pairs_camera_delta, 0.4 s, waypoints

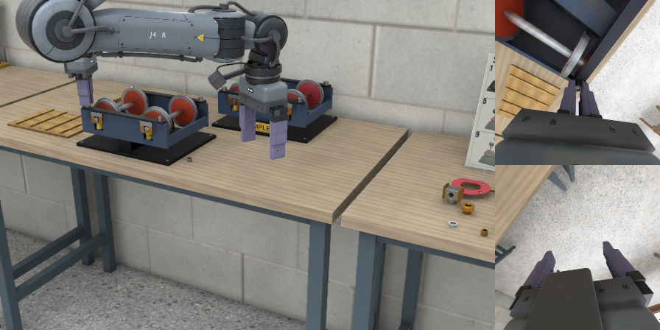R 28 -41 1196, 1 92 39, 51 33 -79, 94. L -438 -176 1720, 1 92 39, -11 39 -92, 12. Base. Camera 638, 0 -92 -39

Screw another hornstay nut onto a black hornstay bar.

R: position x=+0 y=+0 z=+0 | L: position x=+0 y=+0 z=+0 rotation rx=+0.2 ry=+28.8 rz=+12.2 grip=+15 | base forward=+0 left=+0 turn_left=+0.0
